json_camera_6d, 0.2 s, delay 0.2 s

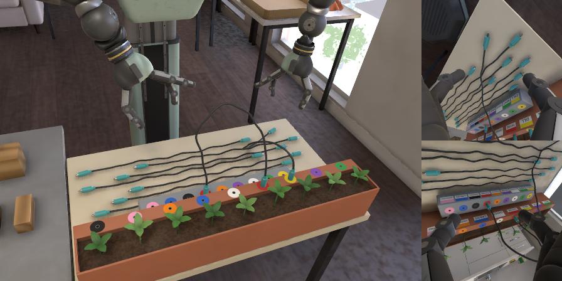R -131 -76 822, 45 76 47, 78 -59 20, 83, tips 0 -55 146, 23 102 129, 0 46 147, -23 103 129. L 241 -137 1061, -19 82 53, 80 45 -41, 83, tips 0 55 146, 23 -101 130, 0 -46 146, -23 -99 132. Base. Camera 711, 7 -76 -64
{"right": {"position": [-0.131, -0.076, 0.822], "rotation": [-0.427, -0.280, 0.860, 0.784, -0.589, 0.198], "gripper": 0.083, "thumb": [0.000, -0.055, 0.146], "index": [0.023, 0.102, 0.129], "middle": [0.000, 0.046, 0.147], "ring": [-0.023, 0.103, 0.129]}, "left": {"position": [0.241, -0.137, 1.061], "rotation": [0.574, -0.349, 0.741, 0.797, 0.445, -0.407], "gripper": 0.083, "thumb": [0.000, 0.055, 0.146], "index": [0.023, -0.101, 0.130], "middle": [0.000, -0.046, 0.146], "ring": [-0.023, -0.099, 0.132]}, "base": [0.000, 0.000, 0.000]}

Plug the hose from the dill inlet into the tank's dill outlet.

{"right": {"position": [-0.094, -0.087, 0.829], "rotation": [-0.093, -0.492, 0.866, 0.859, -0.479, -0.180], "gripper": 0.055, "thumb": [0.000, -0.042, 0.145], "index": [0.023, 0.102, 0.129], "middle": [0.000, 0.028, 0.146], "ring": [-0.023, 0.103, 0.129]}, "left": {"position": [0.248, -0.109, 1.122], "rotation": [0.627, -0.472, 0.620, 0.776, 0.448, -0.443], "gripper": 0.055, "thumb": [0.000, 0.042, 0.140], "index": [0.023, -0.103, 0.129], "middle": [0.000, -0.028, 0.131], "ring": [-0.023, -0.103, 0.129]}, "base": [0.000, 0.000, 0.000]}
